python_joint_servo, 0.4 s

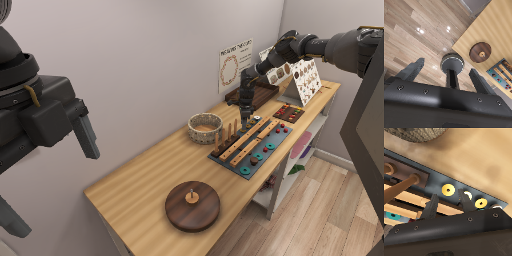R joints 72 66 -123 65 -42 12 -94, 391 -662 859, -1 0 -100, 18 -98 0, 49. L joints 134 14 -131 74 -77 48 139, 587 236 1352, 0 0 -100, 0 -100 0, 110. Torso joints 894. Camera 367 357 1552, 25 -78 -58, -96 -28 -5
right.servo_j([1.255, 1.154, -2.147, 1.126, -0.726, 0.213, -1.645])
right.gripper.move(0.049)
left.servo_j([2.341, 0.252, -2.291, 1.297, -1.348, 0.836, 2.432])
left.gripper.move(0.110)
torso.move(0.894)

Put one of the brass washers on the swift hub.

right.servo_j([1.172, 1.104, -2.140, 1.050, -0.659, 0.242, -1.635])
left.servo_j([2.341, 0.253, -2.291, 1.299, -1.348, 0.835, 2.433])
